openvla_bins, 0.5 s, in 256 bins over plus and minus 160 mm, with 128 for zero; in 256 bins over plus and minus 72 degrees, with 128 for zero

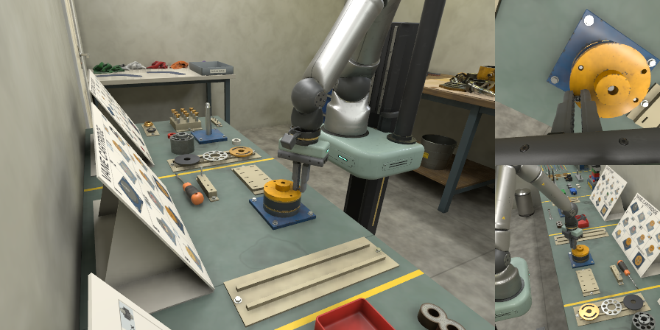R 130 52 772, -2 91 42, -87 -22 43, 8. Base. Camera 447, 2 -91 -42

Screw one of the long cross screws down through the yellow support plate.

128 128 128 127 134 130 41 128 128 128
